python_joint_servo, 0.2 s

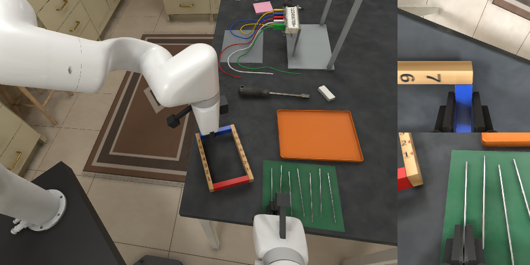R joints 128 -50 -109 149 16 -33 -68, 542 -137 829, 58 54 -62, 68 -73 0, 2. L joints 38 25 -20 106 11 51 165, 579 140 849, 0 0 -100, 46 89 0, 13. Camera 357 -184 1442, 27 48 -84, 76 -64 -12
right.servo_j([2.237, -0.879, -1.901, 2.594, 0.287, -0.579, -1.193])
right.gripper.move(0.002)
left.servo_j([0.665, 0.429, -0.349, 1.855, 0.183, 0.889, 2.886])
left.gripper.move(0.013)

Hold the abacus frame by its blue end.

right.servo_j([2.228, -0.862, -1.886, 2.596, 0.296, -0.568, -1.186])
right.gripper.move(0.000)
left.servo_j([0.644, 0.434, -0.325, 1.763, 0.162, 0.972, 2.755])
left.gripper.move(0.000)
